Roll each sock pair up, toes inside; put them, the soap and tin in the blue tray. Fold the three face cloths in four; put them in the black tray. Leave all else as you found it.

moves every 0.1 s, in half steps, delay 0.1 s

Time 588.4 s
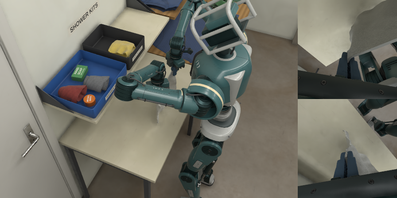C549 R536804562498600501555502416003e565732628 L513810516502599484597502526003e479728464

R473536513503502507500 L475540512505500506500
R467536515504500509500 L471536513504500509500
R467536515503500512500 L469534514504500509500
R467536515502500510500e491510495 L469534514504500509500
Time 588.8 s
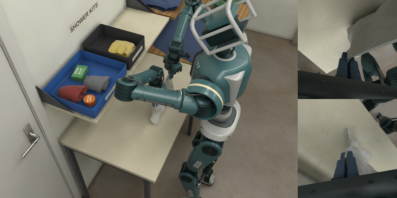C549 R532812564493600504554507416003e564736628 L509819518498599487596506526003e479732466

R466534516504500509500e492512497 L467534515504500509500
R466534516504500509500e491516495 L467534515504502509500
R467534515504500509500 L467534515504502509500
R466532516504500509500 L467532515504500509500
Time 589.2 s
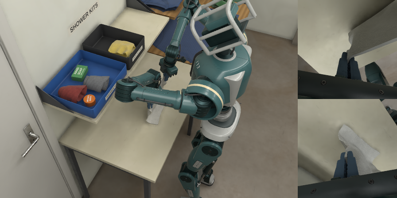C549 R524821568486599507554513417003e562739627 L502827521490599490596512527003e479736468

R465534514504500509500 L467534515504500509500
R463534515504500509500 L467532515504500509500
R466532516504500509500 L466532516504500509500
R466532516503500507500 L466534518503500507500
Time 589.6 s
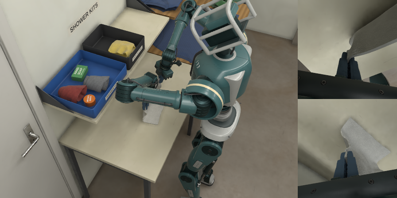C549 R516828571480597510553519417003e560743626 L495834525484598493595517527003e479740471

R466532516503502507500 L466532518503500507500
R464532517502500510500 L467532515504500509500
R467532515504500509500 L467532515504500509500
R473526513503500507500 L473526513503500507500
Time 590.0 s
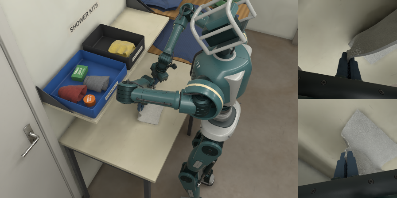C549 R510834574475596512552524418003e558747625 L488840528479598495594521527003e479744473

R480518509 L480518509
R489510505 L491510504
R496502502501500502500 L496502502501500502500
R500500500
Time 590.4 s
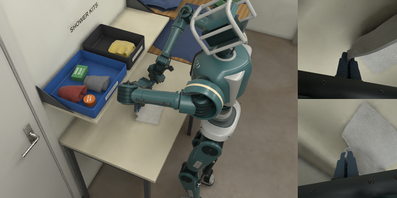C549 R505839577471595513551527418003e557750624 L483846530476597497593524528003e479747475

hold
hold
hold
hold
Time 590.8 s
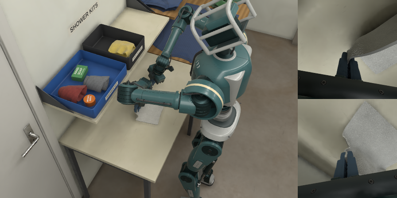C549 R505839577471595514551528418003e557750624 L483845530475597497593525528003e479747475

hold
R500506504501500502500 L506502499503496505500
R500514509502500504500 L515504500507494510500e501516497
R505520511503500505500 L527506501509492515500e502528499
R511520508503500507500 L531506501511490519500e504528509
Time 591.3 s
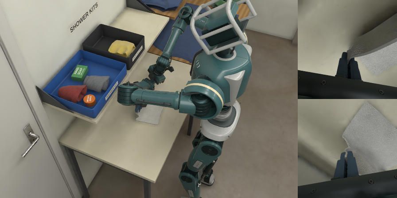C549 R505841578470594514551528419003e557751624 L484846530472596499591527531003e479748474

R520518504504502509500 L535506499511490519500e505528511
R525514502503502507500 L535504499510492517500e508524516
R529514500503500507500 L536506497510492517500
R529516500503500507500 L535510495509492515500
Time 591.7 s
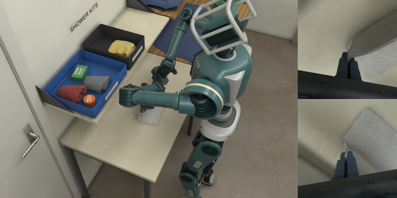C549 R509845579464592517548534419003e559754625 L492847530458591504584537540003e480754476

R528520498503498505500 L533514496506492513500
R525524497504498503500 L531518496505492511500
R525526497504498503500 L530522497505492511500
R523528498502498504500 L529524495504492509500
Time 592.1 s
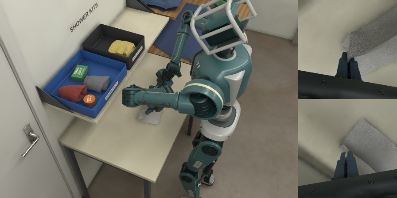C549 R515849578461590518548537421003e562758626 L499850529449586506577543547003e483760481

R524528500503498505500 L529526495504490509500
R524528500504498503500 L529526495504490509500
R519522498504498503500 L522520496503492507500
R513516499 L514514498
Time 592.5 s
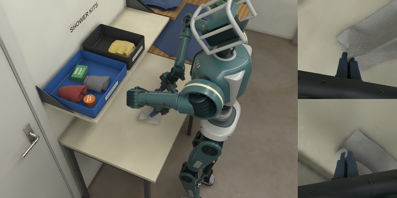C549 R520855578458589519548540422003e564764626 L505856528443582505571546553003e487769486

R506508499 L508508498501498502500
hold
L500500500
hold
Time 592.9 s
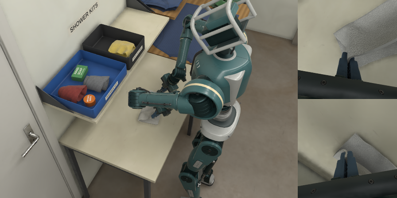C549 R521857578458588520548540422003e564765625 L507857528442581504570546555003e489771488

hold
R503504501 L503504501
R505510502 L506508499
R510518502 L510514498
R512520501 L513516499
R511518499e490502493 L511514499
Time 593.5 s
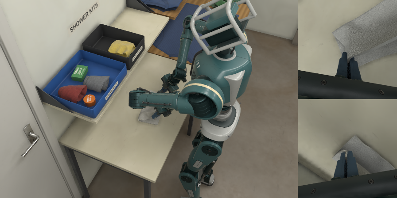C549 R522859578458588520548540422003e565767625 L508859528442581504570547555003e490773488

R507514501e478490490 L507510501
Re481490491 L504506500
R501502502
hold
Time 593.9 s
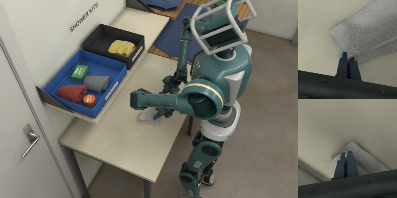C549 R523862578457588520548541422003e562766624 L509861528442581504570546555003e491775489

hold
R500500500500500500523 L499500498502500499521
hold
hold
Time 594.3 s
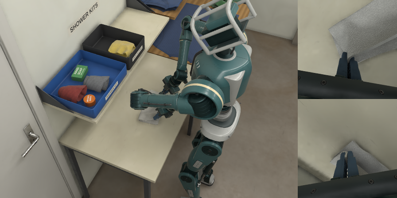C549 R523862578457588520548540422008e562766624 L510861528442582505570546555004e491775489

hold
hold
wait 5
R506494499 L506498495
R511486499499500498500e518500511 L515492489
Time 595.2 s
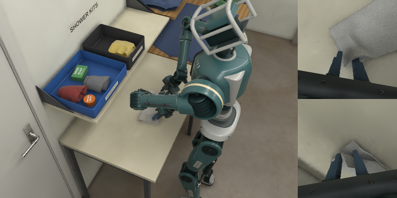C549 R523862578457588520548540422026e562766624 L510861528442582505570546555024e491775489

R517476499498502496500e533504518 L525486482498500501500
R522470501496504495500e539500522 L529484478
R523466502494506496500e542494524 L528480476499498498500
R523464507493508494500e540486523 L520476477502494495500
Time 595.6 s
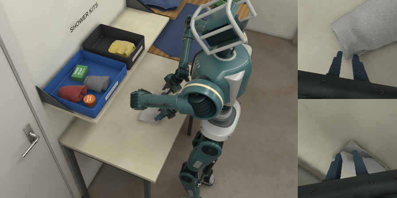C549 R527857578460590519548538421026e568766627 L514859524442582505570546555024e491775489

R524466513489512490500 L509474481505490487500
R520468519486516489500 L497472484507488481500
R518468525483520488500 L489470485509486476500
R516468526482522486500 L486468489510484473500
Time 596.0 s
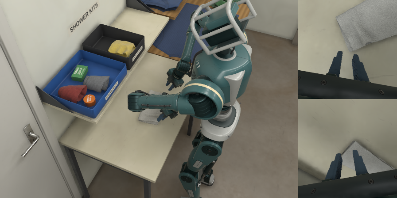C549 R532850581467593515543529414026e576761632 L516853520449586504570539560024e487772483

R516468526482522486500 L484468490510484473500
R518470525482520486500 L487468491509484476500
R518470525482520489500 L487468491509484476500
R516470526483520488500 L487468491509486476500
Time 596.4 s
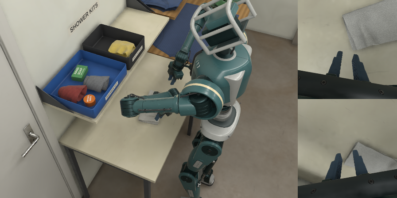C549 R536843586478597507531513406026e586753637 L514846518466594506568521570024e481764470

R514476520486518489500 L488474492508488479500
R509482514489512492500 L491482495506490484500
R503492507494506496500 L495490498
R502498504
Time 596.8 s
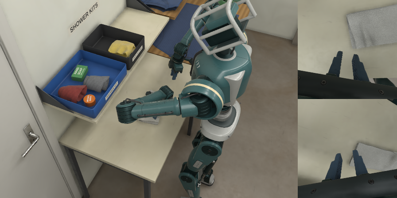C549 R539838591486599498519501402026e594749638 L511841516480598509563506577024e479759458

hold
hold
R490504489502504499540 L496498491500498500500
R481510478501510497540 L492496482502496499500
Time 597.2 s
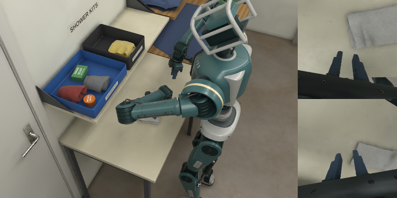C549 R539838591486599497518500402026e595748639 L511840516480598509563506578024e479758457

R470514463500516496540 L485496472501492497500
R463518453500520496540 L481494465501490497500
R461520450499520494538 L480492461501490497500
R459520449499520494500 L479492459501490497500
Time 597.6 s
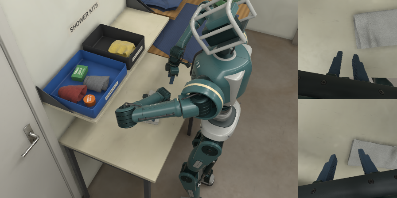C549 R533841584488599499508500400055e582752636 L508839511481598509559504581024e479757449

R459520449500520496500 L479494459500490496500
R458520449500520496500e427520461 L480494461500490496500
R459520451500520496500 L480492461499490498500
R459522451500520496500 L479492459499488498500
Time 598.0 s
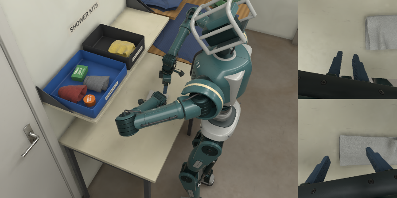C549 R524845573492600501493500400084e566757629 L504838502483598508553502585024e481753437

R462526452499518494500 L477492460501488497500
R462530452499516494500 L477490460500488496500
R465536452500514496500 L477490460500486496500
R465540454498512496500 L477490460500486496500
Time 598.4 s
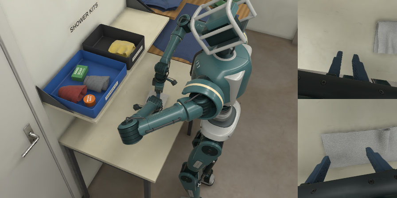C549 R516850563497600501479501402084e554763619 L499836493484599507545501589024e485750426

R467544458498512496500 L477488460500486496500
R472546463498510496500 L479490464499488498500
R483542477 L483492473499490498500
R495534494 L488496484
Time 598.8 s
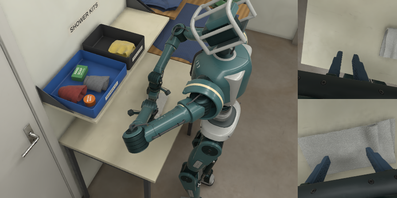C549 R509860554500600501471501404084e547771608 L494833485487599506536500593024e490748415

R501520502 L495498494500498500500
hold
R498500501500500500500
L500500500
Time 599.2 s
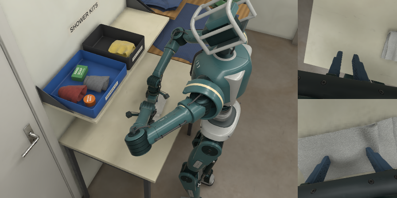C549 R508864553500600501470501405084e547774606 L493833483487599505534500594024e492747412

hold
R500500500
R500502500
R500506500
R500508500
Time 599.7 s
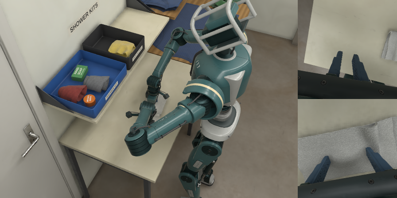C549 R508865553500600501470501405084e547774606 L493833483487599505534500594024e492747412

R500508500
R500506500
R500506500
R500508500
